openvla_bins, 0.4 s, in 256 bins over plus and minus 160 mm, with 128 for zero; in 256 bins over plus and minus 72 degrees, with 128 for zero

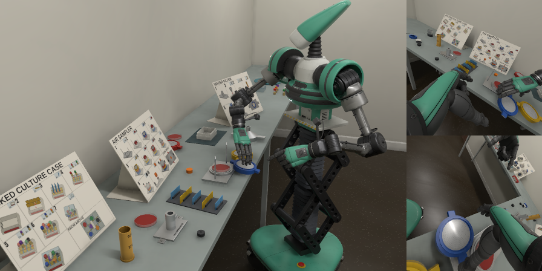R 186 102 1803, -9 91 40, 28 41 -87, 96, tips 16 -25 115, 21 119 116, 4 119 117, -13 120 113, -28 116 93. L 318 86 1551, -34 26 91, 91 -15 38, 68, tips 15 9 124, 15 -103 124, 6 -44 74, -10 -40 66, -21 -39 60. Base. Camera 828, -1 -93 -36

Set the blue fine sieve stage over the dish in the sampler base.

134 127 134 128 133 133 255 128 128 128 128 128 128 128 128 128 128 128 128 128 128 128 128 128 128 128 128 128 181 128 128 128 128 128 128 128 128 128 128 128 128 128 128 128 128 128 128
